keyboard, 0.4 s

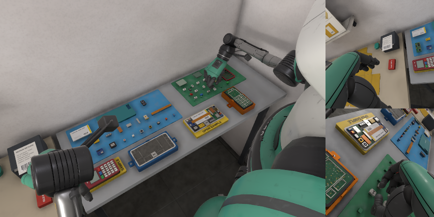R 221 787 821, 0 100 0, -73 0 -69, 5, tips 17 32 106, 18 61 107, 6 43 74, -10 40 66, -21 39 60. L -219 473 212, 0 100 0, 83 0 -56, 96, tips 15 12 123, 21 -106 124, 4 -106 125, -12 -107 122, -28 -104 102. Base. Camera 812, -3 75 66, 100 3 0

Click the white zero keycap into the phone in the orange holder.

R> d4 f11 s3 e11 x3 thumb 0 2 -2 index 0 -3 -2 middle 0 0 -1 ring 0 0 -1 little 0 0 -1
